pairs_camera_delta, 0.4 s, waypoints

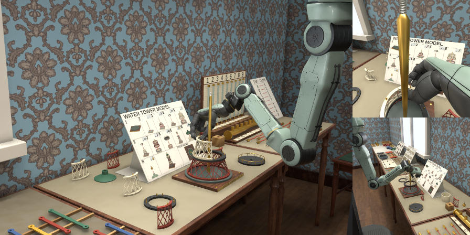R 94 78 1557, -37 91 -20, -78 -19 59, 20, tips 19 37 149, 30 75 150, 8 76 150, -14 49 80. Base. Camera 1348, 1 -98 -22

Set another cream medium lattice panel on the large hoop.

position x=+6 y=-29 z=+6 rotation rx=-2.8 ry=-0.7 rz=+3.4 grip=+4 thumb thumb_x=+0 thumb_y=-2 thumb_z=+0 index index_x=+0 index_y=+2 index_z=+0 middle middle_x=+0 middle_y=+2 middle_z=+0 ring ring_x=+0 ring_y=-1 ring_z=-1
